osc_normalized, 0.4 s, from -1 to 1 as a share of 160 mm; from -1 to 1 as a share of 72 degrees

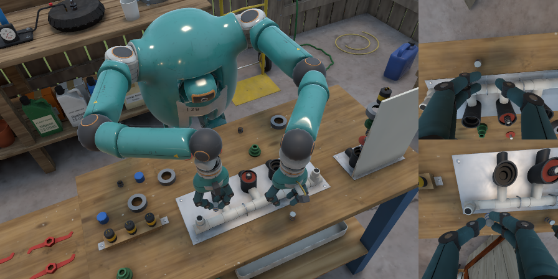R 566 -128 973, 1 0 -100, 0 100 0, 6, tips 0 -13 145, 12 9 146, -12 13 147. L 617 58 938, -2 -3 -100, -12 -99 3, 24, tips 0 21 146, 12 -20 147, -12 -20 147. Base. Camera 1012 -249 1725, -65 19 -73, 37 93 -9

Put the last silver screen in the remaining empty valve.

[-0.416, 0.196, -0.039, -0.002, 0.000, 0.000, 1.00, 0.000, 0.000, 0.000, 0.000, -0.005, -0.007, 0.000, 0.000, 0.000, 0.095, 0.031, -0.198, 0.000, 0.000, 0.000, 0.62, 0.000, 0.000, 0.000, 0.000, 0.000, 0.000, 0.000, 0.000, 0.000, 0.000, 0.000, 0.000]
